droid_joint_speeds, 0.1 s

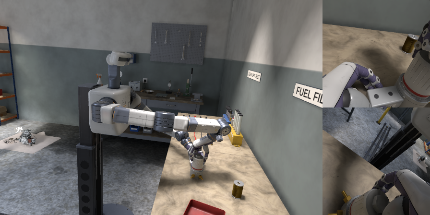R joints 91 11 -103 38 119 -115 -148, 597 -159 983, 0 0 -100, -100 4 0, 51, tips 14 13 124, 24 79 125, 7 79 125, -10 43 56, -22 42 51. L joints 42 21 -58 92 33 -41 78, 596 -81 901, 0 -77 -64, -100 -1 0, 28, tips 16 -25 124, 25 -68 125, 7 -68 125, -10 -43 56, -22 -42 51. Torso joints 712. Base. Camera 515 -1205 1531, -13 96 -26, 99 15 7

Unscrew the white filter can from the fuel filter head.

[0.07, -0.01, -0.15, 0.11, 0.01, 0.02, -0.32, 0.62, -0.020, -0.179, 0.050, 0.010, 0.091, 0.010, 0.000, 0.081, 0.020, 0.000, 0.000, 0.000, 0.000, 0.000, 0.000, 0.00, 0.00, 0.00, 0.00, 0.00, 0.00, 0.01, 0.87, 0.000, 0.000, 0.000, 0.000, 0.000, 0.000, 0.000, 0.000, 0.000, 0.000, 0.000, 0.000, 0.000, 0.000, 0.000, -0.001, 0.000, 0.000, 0.00]
